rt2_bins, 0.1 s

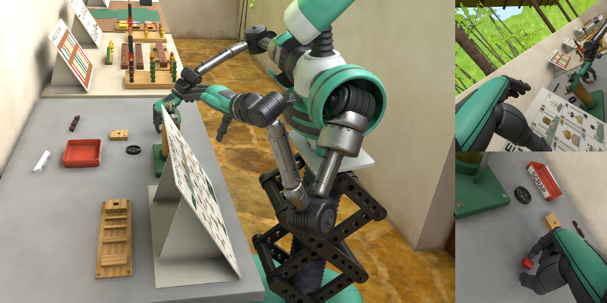R 480 -332 837, 5 -11 -99, 92 39 0, 16, tips 15 25 124, 15 68 125, 6 43 74, -10 40 66, -22 39 60. L 410 206 1118, 31 -52 -80, -41 69 -60, 96, tips 15 12 123, 21 -106 124, 4 -106 125, -13 -107 122, -28 -104 102. Base. Camera 578 1174 1536, -20 -86 -46, -98 19 7

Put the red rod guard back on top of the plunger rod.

0 128 128 128 116 123 128 217 128 129 128 128 128 128 128 128 128 128 128 128 128 128 128 128 128 128 128 128 128 0 128 128 128 128 128 128 128 128 128 128 128 128 128 128 128 128 128 128
